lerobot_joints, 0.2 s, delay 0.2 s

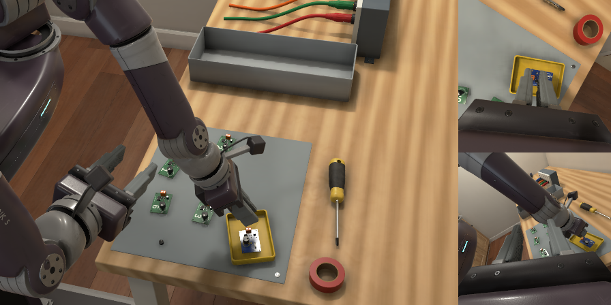R joints 12 -7 81 91 -95 -78 -150, 341 -28 287, 17 96 -22, 94 -23 -25, 44. L joints -21 21 86 47 99 -15 119, 484 92 61, 44 11 -89, 33 -94 5, 13. Torso joints 802. Camera 621 -531 890, -18 67 -72, 97 24 -2
{"right_j1.pos": 12.3, "right_j2.pos": -6.7, "right_j3.pos": 80.9, "right_j4.pos": 91.1, "right_j5.pos": -95.2, "right_j6.pos": -78.1, "right_j7.pos": -150.1, "right_grip.pos": 46, "left_j1.pos": -20.6, "left_j2.pos": 21.3, "left_j3.pos": 86.0, "left_j4.pos": 47.4, "left_j5.pos": 98.6, "left_j6.pos": -15.4, "left_j7.pos": 118.7, "left_grip.pos": 14, "t1.pos": 801.9}

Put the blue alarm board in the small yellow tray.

{"right_j1.pos": 12.3, "right_j2.pos": -6.8, "right_j3.pos": 80.8, "right_j4.pos": 91.2, "right_j5.pos": -95.1, "right_j6.pos": -78.1, "right_j7.pos": -149.9, "right_grip.pos": 46, "left_j1.pos": -22.3, "left_j2.pos": 5.9, "left_j3.pos": 78.3, "left_j4.pos": 68.7, "left_j5.pos": 106.0, "left_j6.pos": -16.5, "left_j7.pos": 112.7, "left_grip.pos": 49, "t1.pos": 801.5}
